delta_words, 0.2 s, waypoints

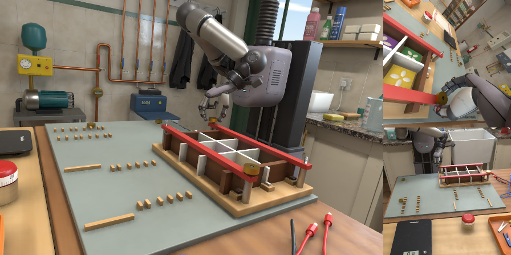R 84 160 758, 0 100 0, -100 0 0, 29, tips 12 18 104, 20 60 105, 5 60 106, -8 34 55. Base. Camera 261, 3 25 97, 99 -12 0

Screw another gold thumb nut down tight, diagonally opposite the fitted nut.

R right 0 ccw 32 open 1t500500500i500500500m501500500r500500500 B500500500
